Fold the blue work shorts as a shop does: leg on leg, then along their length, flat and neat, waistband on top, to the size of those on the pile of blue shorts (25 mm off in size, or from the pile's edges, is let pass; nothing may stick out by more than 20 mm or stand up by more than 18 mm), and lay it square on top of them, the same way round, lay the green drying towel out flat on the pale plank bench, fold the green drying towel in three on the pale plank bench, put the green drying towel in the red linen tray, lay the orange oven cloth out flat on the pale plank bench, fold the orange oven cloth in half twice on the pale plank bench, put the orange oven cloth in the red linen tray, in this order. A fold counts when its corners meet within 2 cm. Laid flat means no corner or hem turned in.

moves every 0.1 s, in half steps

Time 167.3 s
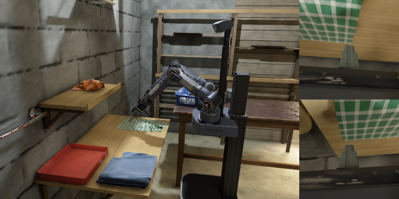C516 R469675760439578510484499401000e554568747 L460676701439579510484500401000e547572682

hold
hold
L503498498
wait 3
L502498499 B505500500
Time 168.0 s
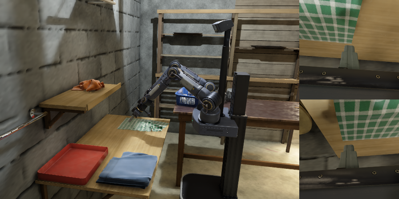C516 R469675760439578510484499401000e554568747 L460676701439579510484500401000e547572682

B517498500
B531497501
B539496501
B538497501
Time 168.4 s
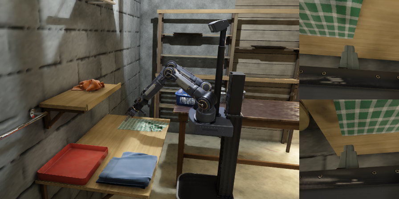C516 R459675763439578510484500401000e543568750 L449676703439579510484500401000e536572684

B526498500
hold
hold
hold
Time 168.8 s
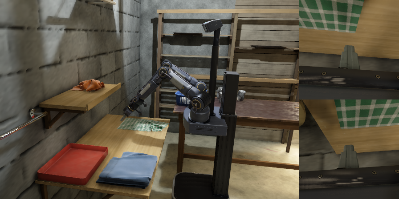C516 R453675764439578510484499401000e537567750 L443676705439579510484500401000e531571686

hold
hold
hold
hold
